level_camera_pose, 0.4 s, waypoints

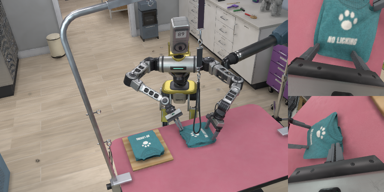R 146 1259 1417, 44 64 -63, -90 35 -27, 3. L 321 1261 1362, -37 93 -8, -21 0 98, 101. Base. Camera 2189, -4 57 82, 100 8 0
R537815604544564437410535473003 L580815590463593492479500598101 B500500500

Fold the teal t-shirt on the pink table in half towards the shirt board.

R536815604544564438410535472000 L580814590463593492479500598101
